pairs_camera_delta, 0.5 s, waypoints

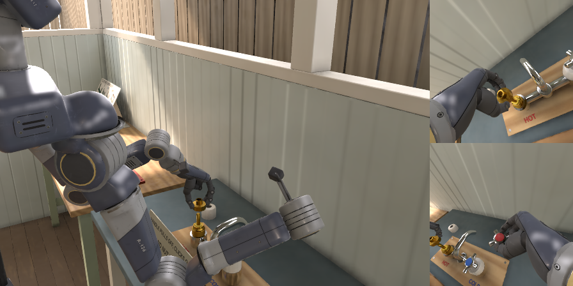R 160 198 953, -42 46 78, 80 -21 56, 12, tips 14 27 124, 16 64 125, 6 45 62, -10 43 55, -22 42 51. L -49 181 1173, 2 94 35, -86 19 -48, 34, tips 15 -23 124, 24 -71 126, 6 -72 125, -10 -42 56, -22 -41 51. Base. Camera 740, 0 -94 -35

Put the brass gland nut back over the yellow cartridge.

R: position x=+0 y=+0 z=+0 grip=-12 thumb thumb_x=+6 thumb_y=+39 thumb_z=-18 index index_x=+6 index_y=-37 index_z=-20 middle middle_x=+0 middle_y=+0 middle_z=+0 ring ring_x=+0 ring_y=+0 ring_z=+0 little little_x=+0 little_y=+0 little_z=+0 | L: position x=-2 y=+50 z=+15 rotation rx=+0.2 ry=-6.1 rz=-1.5 grip=-15 thumb thumb_x=+1 thumb_y=-20 thumb_z=-5 index index_x=-1 index_y=+10 index_z=-2 middle middle_x=+0 middle_y=+11 middle_z=-3 ring ring_x=+0 ring_y=+1 ring_z=+0 little little_x=+1 little_y=+1 little_z=+1 | base forward=+0 left=+0 turn_left=+0.0
